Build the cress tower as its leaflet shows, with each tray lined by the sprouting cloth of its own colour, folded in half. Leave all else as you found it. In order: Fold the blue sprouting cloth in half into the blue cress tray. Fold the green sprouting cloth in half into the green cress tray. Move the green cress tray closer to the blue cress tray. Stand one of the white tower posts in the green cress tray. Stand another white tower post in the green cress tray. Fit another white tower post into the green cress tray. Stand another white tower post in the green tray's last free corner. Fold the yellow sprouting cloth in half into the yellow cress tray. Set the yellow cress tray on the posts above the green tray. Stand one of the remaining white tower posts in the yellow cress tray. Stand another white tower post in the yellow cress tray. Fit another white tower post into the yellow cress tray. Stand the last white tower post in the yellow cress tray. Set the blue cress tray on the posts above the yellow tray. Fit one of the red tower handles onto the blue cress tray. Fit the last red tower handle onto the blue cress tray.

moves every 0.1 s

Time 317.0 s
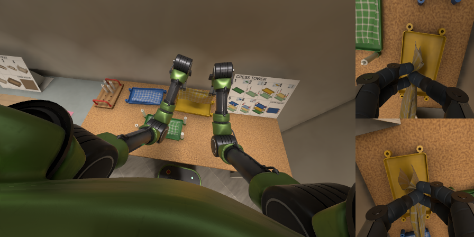C562 R558650379500600499474499403000t500504641i512511644m488511646e557638288 L512649390500600499517501599000t500500640i512490644m488488643e476638306

R501515519501499500500 L501514520501501499500
R502515518 L501514519
R502515517 L501514518
R502514516 L501513517
R502514515 L501513516
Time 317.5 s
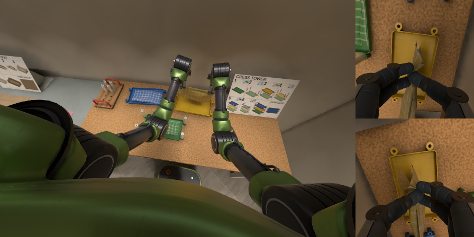C562 R559656387500600500475500403000t500504641i512511644m488511646e558636291 L512655398500600500518500598000t500500640i512490644m488488643e476636309

R502514515 L501513515
R502514514 L501513514
R502513513 L502513514500501500500
R502512512 L502513513
R502512511 L502512512
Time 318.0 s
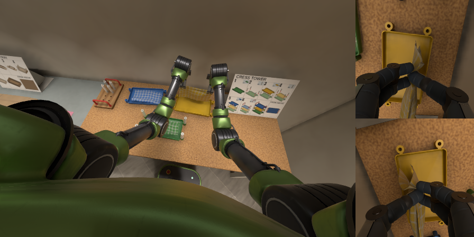C562 R559662393500600500475500403000t500504641i512511644m488511646e558634293 L513661404500600499519500598000t500500640i512490644m488488643e476634312

R503513511 L502512511
R503513511 L502512510
R503512511 L502512511
R502511510 L502512510
R502511509 L502512510
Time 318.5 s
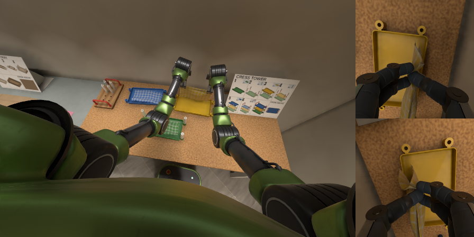C562 R560667397500600500475500403000t500504641i512511644m488511646e558631296 L514666408500600499519500598000t500500640i512490644m488488643e477632314

R502511508 L501511508
R502511506 L501511507
R502511505 L501510505
R501511502 L500510503
R501511500 L500510500
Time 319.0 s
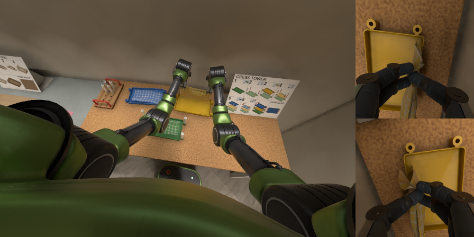C562 R561672400500600500475500403000t500504641i512511644m488511646e558630297 L515671412500600500519500598000t500500640i512490644m488488643e477630316

R500510498 L499510498
R500510497 L499510497
R499509496 L499509496
R499508495 L499508496
R499507494 L499507494
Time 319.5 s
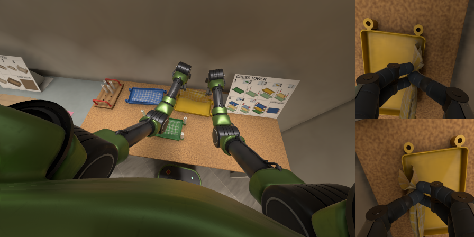C562 R561676400500600500475500403000t500504641i512511644m488511646e558631296 L515675411500600500519500598000t500500640i512490644m488488643e477631315

R499506494 L498506494
R499505493 L498505493
R499504493 L498504493
R499504494 L498504494
R499504495 L499504495501500500500
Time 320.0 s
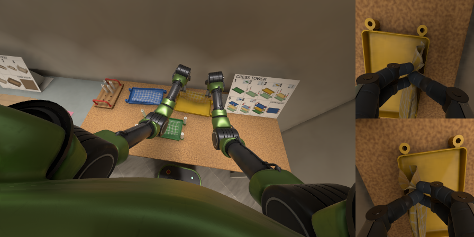C562 R560678398500600500475500403000t500504641i512511644m488511646e558633294 L514677409500600500519500598000t500500640i512490644m488488643e476633313

R500504497501500499500 L499504497
R500504499 L500504499502500500500
R501503500502500499500 L500503501
R501503501 L500503501502500499500
R501503502502500500500 L500503502
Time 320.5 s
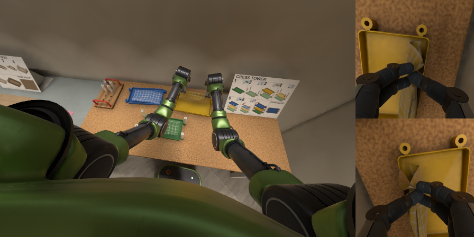C562 R560680398501600502475502403000t500504641i512511644m488511646e558634293 L514679409501600502519498598000t500500640i512490644m488488643e476634312

R501502502 L500502502
R501502502 L500501502501500500500
R501501501501500500500 L500500502
L500500500501500500500
hold
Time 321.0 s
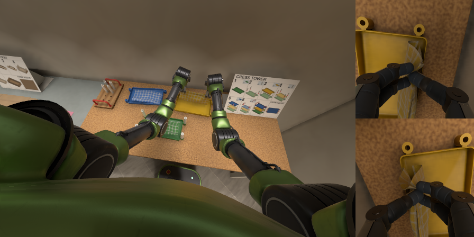C562 R561681399500600503475503403000t500504641i512511644m488511646e558633293 L514680410501600503519497598000t500500640i512490644m488488643e476634312

R500499499 L499499499
L499499499
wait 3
R500500497 L499500498
R499501496 L499501496
R499503493501500499500 L498503494501500500500
